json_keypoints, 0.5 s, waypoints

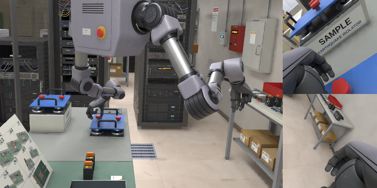R 429 -382 303, 0 0 -100, 100 0 0, 31, tips 15 24 125, 22 69 125, 5 69 125, -11 40 66, -27 37 59. L 323 465 78, 1 -1 -100, 74 -68 1, 39, tips 13 -16 124, 23 -70 125, 5 -70 124, -11 -40 65, -27 -38 59. Base. Camera -857 -936 668, 73 64 -23, 67 -75 4
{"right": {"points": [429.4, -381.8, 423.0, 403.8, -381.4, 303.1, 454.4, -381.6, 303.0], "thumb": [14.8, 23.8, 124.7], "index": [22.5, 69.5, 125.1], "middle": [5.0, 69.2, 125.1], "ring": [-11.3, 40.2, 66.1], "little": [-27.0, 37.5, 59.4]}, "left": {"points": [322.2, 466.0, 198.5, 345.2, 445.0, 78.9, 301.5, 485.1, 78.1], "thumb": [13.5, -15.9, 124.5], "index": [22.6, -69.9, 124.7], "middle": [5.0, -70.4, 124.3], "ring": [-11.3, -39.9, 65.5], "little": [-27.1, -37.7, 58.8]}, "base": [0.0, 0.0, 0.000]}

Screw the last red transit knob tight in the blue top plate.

{"right": {"points": [429.1, -380.4, 423.1, 403.4, -380.4, 303.2, 454.2, -380.4, 303.0], "thumb": [14.8, 23.9, 124.7], "index": [22.3, 70.2, 124.7], "middle": [5.0, 69.2, 125.5], "ring": [-11.4, 40.2, 65.5], "little": [-27.3, 37.5, 58.9]}, "left": {"points": [317.9, 495.7, 198.5, 339.9, 477.3, 78.6, 299.0, 515.5, 78.4], "thumb": [14.8, -21.4, 124.3], "index": [22.3, -72.6, 124.9], "middle": [5.0, -72.4, 125.3], "ring": [-11.5, -40.0, 65.0], "little": [-27.1, -37.8, 59.6]}, "base": [0.2, 0.5, 0.000]}
